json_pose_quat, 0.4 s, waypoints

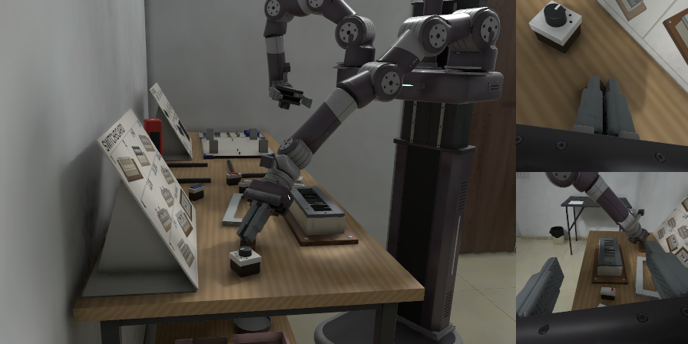R 255 -260 262, 50 87 -7, 86 -47 21, 94. L 706 90 33, 74 17 -65, 22 -98 -1, 8. Base. Camera 1261 798 398, -61 -75 -25, -78 63 2
{"right": {"position": [0.255, -0.260, 0.262], "rotation": [0.278, -0.591, -0.431, -0.623], "gripper": 0.094}, "left": {"position": [0.706, 0.090, 0.033], "rotation": [0.049, -0.903, -0.097, -0.417], "gripper": 0.008}, "base": [0.000, 0.000, 0.000]}

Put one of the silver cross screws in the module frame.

{"right": {"rotation": [0.277, -0.591, -0.431, -0.623]}, "left": {"position": [0.697, 0.092, 0.071], "rotation": [0.061, -0.900, -0.119, -0.414], "gripper": 0.000}}
